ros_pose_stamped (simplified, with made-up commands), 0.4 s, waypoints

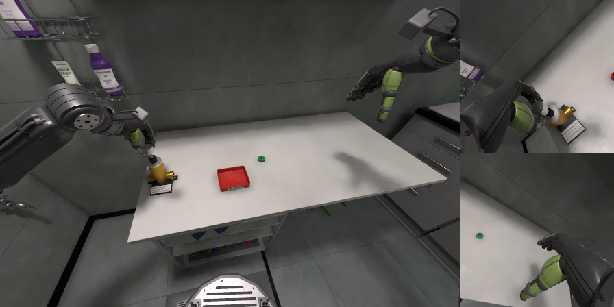R 474 -364 307, 0 0 -100, 100 0 0, 96, tips 15 -12 123, 21 106 124, 4 106 125, -13 107 122, -28 104 102. L 475 257 166, 0 0 -100, -100 2 0, 23, tips 14 -27 124, 23 -67 126, 6 -64 125, -10 -42 56, -22 -42 51. Camera 104 -2 494, 72 -1 -69, -2 -100 0
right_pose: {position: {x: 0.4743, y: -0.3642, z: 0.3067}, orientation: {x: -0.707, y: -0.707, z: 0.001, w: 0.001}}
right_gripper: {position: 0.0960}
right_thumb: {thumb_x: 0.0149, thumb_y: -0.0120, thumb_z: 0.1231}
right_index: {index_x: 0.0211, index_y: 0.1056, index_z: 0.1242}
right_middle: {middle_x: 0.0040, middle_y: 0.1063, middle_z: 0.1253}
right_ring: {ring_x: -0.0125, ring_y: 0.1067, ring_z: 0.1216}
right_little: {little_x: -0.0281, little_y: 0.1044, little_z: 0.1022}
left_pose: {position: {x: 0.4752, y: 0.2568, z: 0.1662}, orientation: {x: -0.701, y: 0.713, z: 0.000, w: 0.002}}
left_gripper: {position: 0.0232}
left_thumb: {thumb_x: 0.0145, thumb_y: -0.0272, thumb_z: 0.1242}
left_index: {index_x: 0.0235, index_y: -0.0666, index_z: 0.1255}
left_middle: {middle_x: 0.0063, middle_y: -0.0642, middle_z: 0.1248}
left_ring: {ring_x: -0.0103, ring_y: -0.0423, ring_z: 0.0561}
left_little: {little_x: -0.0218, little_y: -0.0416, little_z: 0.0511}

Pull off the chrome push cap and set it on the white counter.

right_pose: {position: {x: 0.4742, y: -0.3643, z: 0.3069}, orientation: {x: -0.708, y: -0.706, z: 0.001, w: 0.001}}
left_pose: {position: {x: 0.4753, y: 0.2576, z: 0.1704}, orientation: {x: -0.701, y: 0.713, z: 0.000, w: 0.002}}
left_gripper: {position: 0.0083}
left_thumb: {thumb_x: 0.0175, thumb_y: -0.0471, thumb_z: 0.1183}
left_index: {index_x: 0.0225, index_y: -0.0545, index_z: 0.1225}
left_middle: {middle_x: 0.0063, middle_y: -0.0571, middle_z: 0.1227}
left_ring: {ring_x: -0.0106, ring_y: -0.0422, ring_z: 0.0562}
left_little: {little_x: -0.0214, little_y: -0.0414, little_z: 0.0513}
